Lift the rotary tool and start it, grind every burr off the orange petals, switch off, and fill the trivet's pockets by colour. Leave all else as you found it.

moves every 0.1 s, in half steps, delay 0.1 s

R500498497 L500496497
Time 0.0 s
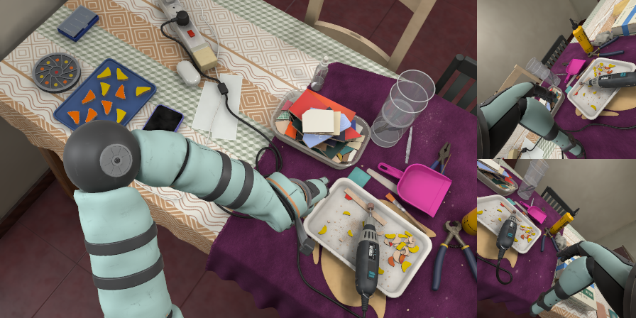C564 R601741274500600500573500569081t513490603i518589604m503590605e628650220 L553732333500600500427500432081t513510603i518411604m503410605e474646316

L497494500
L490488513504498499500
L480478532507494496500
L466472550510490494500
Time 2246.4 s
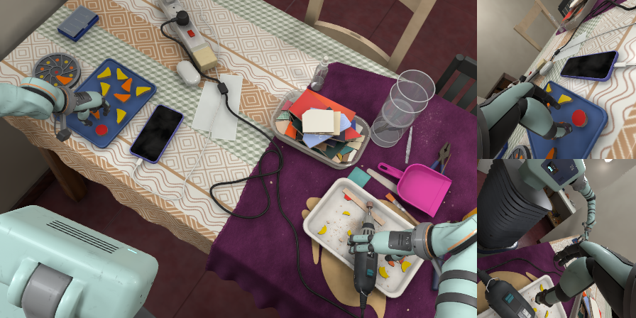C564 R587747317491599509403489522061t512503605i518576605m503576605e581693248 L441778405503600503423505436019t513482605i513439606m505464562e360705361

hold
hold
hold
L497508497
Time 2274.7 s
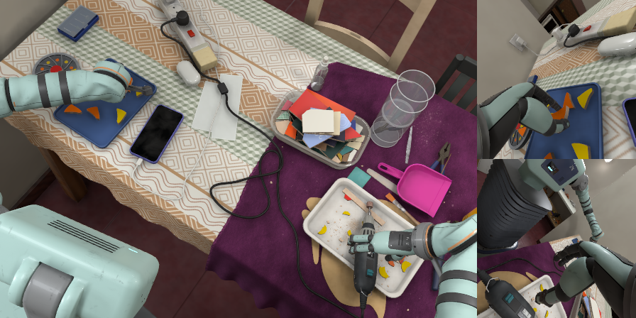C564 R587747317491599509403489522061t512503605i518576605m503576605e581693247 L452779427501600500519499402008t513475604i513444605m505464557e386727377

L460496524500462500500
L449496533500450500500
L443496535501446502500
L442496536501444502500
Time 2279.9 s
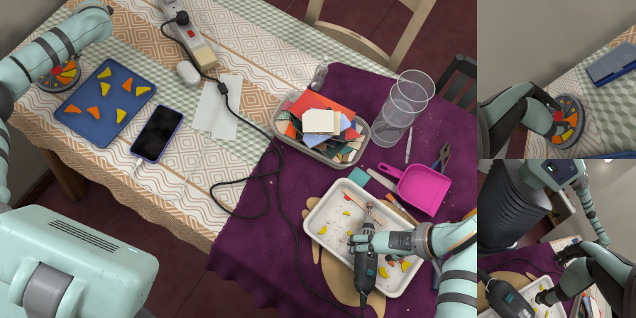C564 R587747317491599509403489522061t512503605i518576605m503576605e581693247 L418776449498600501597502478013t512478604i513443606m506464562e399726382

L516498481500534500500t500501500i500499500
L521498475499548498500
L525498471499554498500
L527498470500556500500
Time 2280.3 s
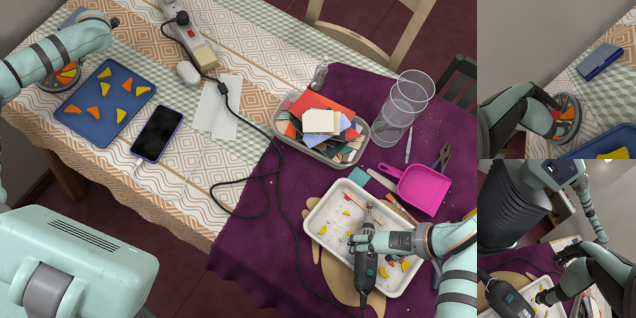C564 R587747317491599509403489521061t512503605i518576605m503576605e581693247 L422776446499600501586502450015t512480604i513442606m506464562e389725379

L528498471500556500500
L526498472499556498500e466484487
L526498472499558498500
L525498471499558498500
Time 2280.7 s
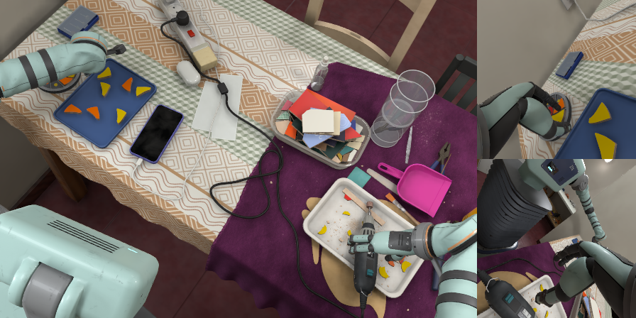C564 R587747317491599509403489522061t512503605i518576605m503576605e581693247 L428777440499600502557502418015t512480604i513442606m506464562e380722376

L525500471499556498500
L526498472499556498500
L526498472497556500500
L526498472498558501500
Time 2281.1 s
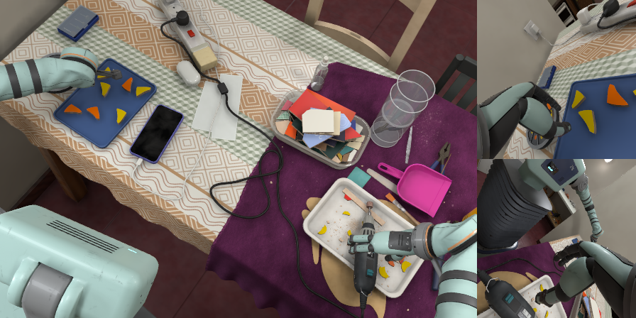C564 R587747317491599509403489522061t512503605i518576605m503576605e581693247 L435777433500600501517501401015t512480604i513442606m506464562e374718372

L526498472500558500500
L526498472499556498500
L526500472499556498500
L526498472499558498500
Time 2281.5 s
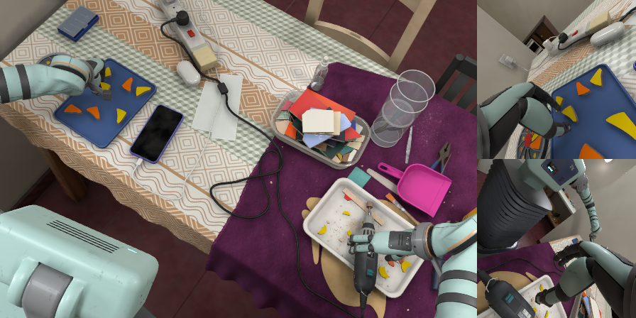C564 R587747317491599509403489522061t512503605i518576605m503576605e581693248 L440778428499600501479501402015t512480604i513442606m506464562e370716371

L526498472499558498500
L526498472499556498500
L526500472499556498500
L526498472500558500500
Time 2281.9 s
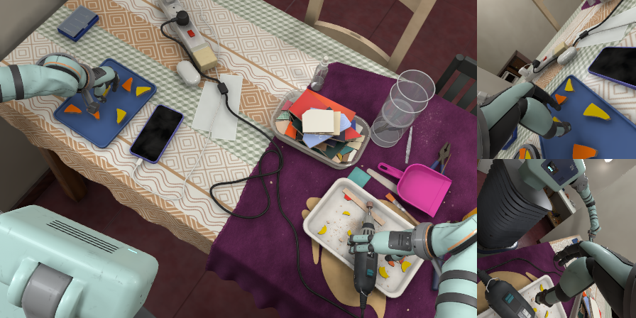C564 R587747317491599509403489522061t512503605i518576605m503576605e581693248 L447778422500600501435501424015t512480604i513442606m506464562e369713369

L525498474500556500500
L523498475500552500500
L519498479500540500500
L511498485500526500500
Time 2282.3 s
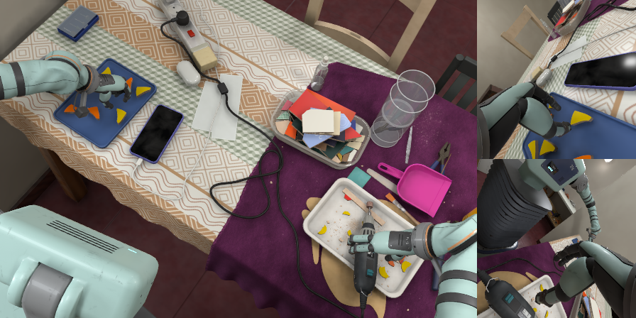C564 R587747317491599509403489522061t512503605i518576605m503576605e581693248 L452778416500600501411501455015t512480604i513442606m506464562e370715370

hold
L500498497500504500500
hold
hold
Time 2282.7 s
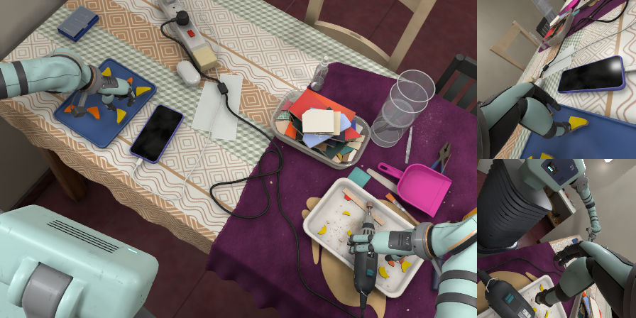C564 R587747317491599509403489522061t512503605i518576605m503576605e581693247 L453779415501600500407501463015t512480604i513442606m506464562e371716371

L497508497498500501500
L496520495
L496528495
L496528495
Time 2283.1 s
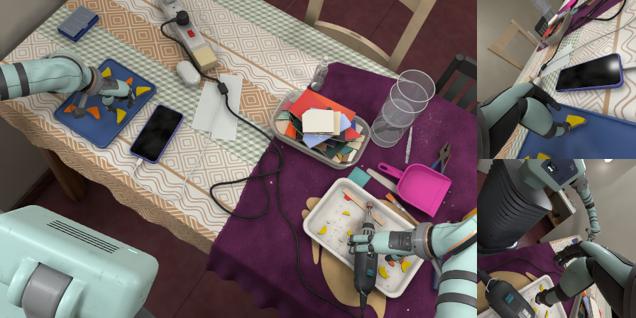C564 R587747317491599509403489522061t512503605i518576605m503576605e581693247 L453782415500600499407500463015t512480604i513442606m506464562e371718371

L497520497
L500510497
L500504497
L499500498
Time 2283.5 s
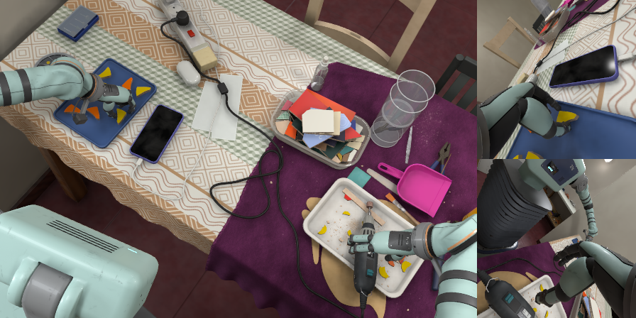C564 R587747317491599509403489522061t512503605i518576605m503576605e581693247 L453786415500600499407500463015t512480604i513442606m506464562e371720371

hold
hold
Lt500495500i500506500
hold
Lt500495500i500506500
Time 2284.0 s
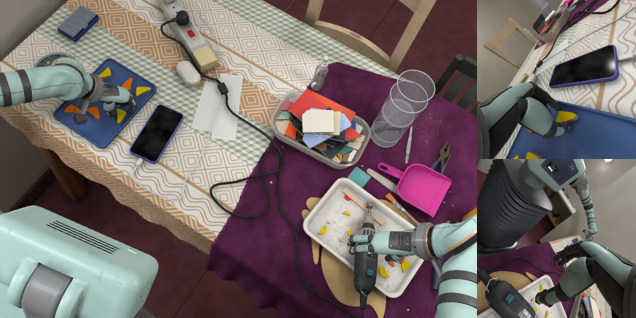C564 R587747316491599509403489522061t512503605i518576605m503576605e581693248 L453786415500600500407500463012t512478604i513443606m506464562e371720371

Lt501500500
Lt501496499i501508498m500500499
Lm500500498
Lt500494499i501509498m500500497
